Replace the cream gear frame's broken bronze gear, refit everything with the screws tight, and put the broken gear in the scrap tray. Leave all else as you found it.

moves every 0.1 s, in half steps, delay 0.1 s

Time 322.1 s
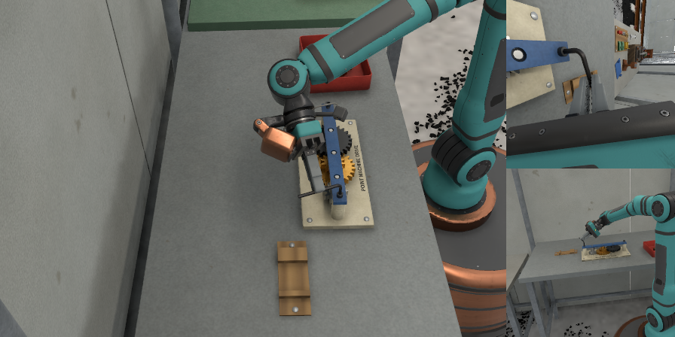C547 R527715435522552417515414451005

R502496501503486499500
R503496499503484499500
R504492499500486500500
R504486499500490500500
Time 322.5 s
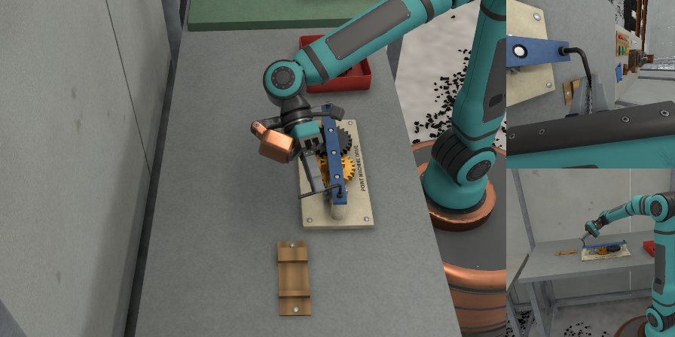C547 R527715435527552419517415450005

R504484501
R502482501
R502480501
R502476501
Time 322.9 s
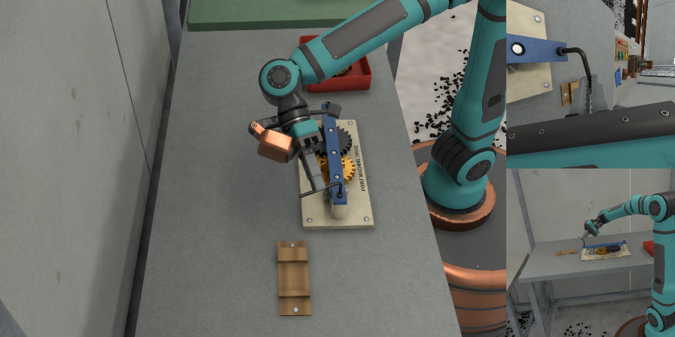C547 R527713435531552421519415451005

R504470501
R503464503
R501464509
R501466521500504500500
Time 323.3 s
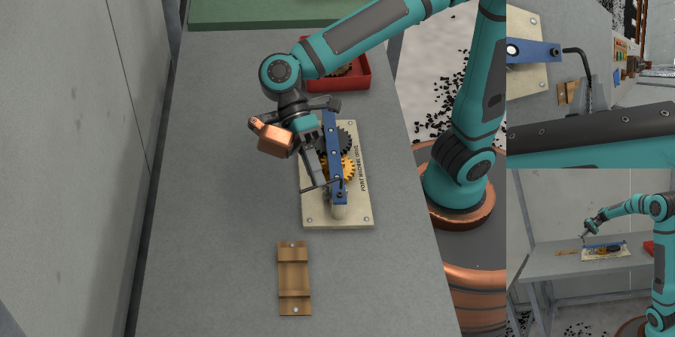C547 R527709435531552421519415451005

R501474549500510500500
R501480580502520501500
R503486614502528501500
R502492637504534501500
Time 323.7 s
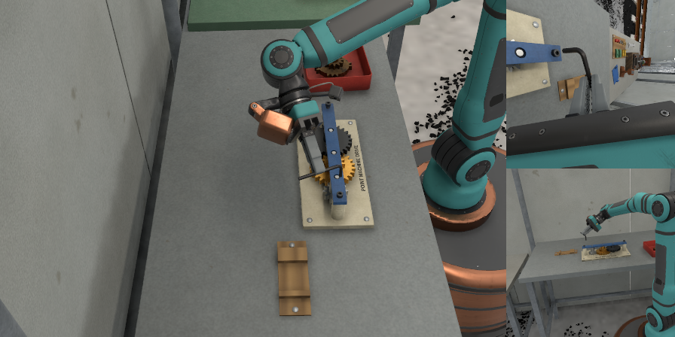C547 R527705441527553419517415450005

R501496652504536501500
R500498656502536501500
R501498658502538501500
R501500658502538501500
